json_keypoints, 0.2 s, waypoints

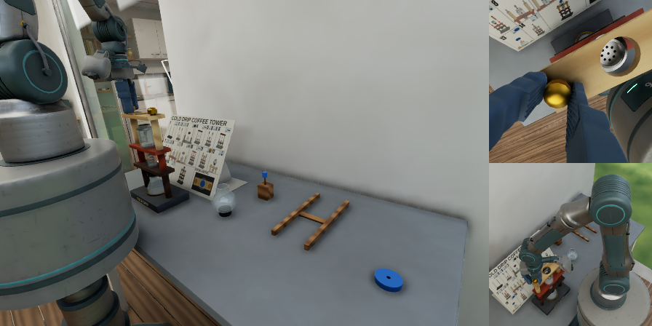R 343 123 334, 1 0 -100, -83 -55 0, 29. Base. Camera -196 -686 423, 79 51 -34, 52 -85 -7
{"arm": {"points": [342.1, 123.4, 453.9, 363.2, 136.4, 333.9, 322.6, 109.4, 333.8]}, "base": [0.0, 0.0, 0.000]}

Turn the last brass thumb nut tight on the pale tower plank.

{"arm": {"points": [339.8, 128.6, 453.7, 360.6, 131.0, 333.9, 320.8, 128.6, 333.6]}}
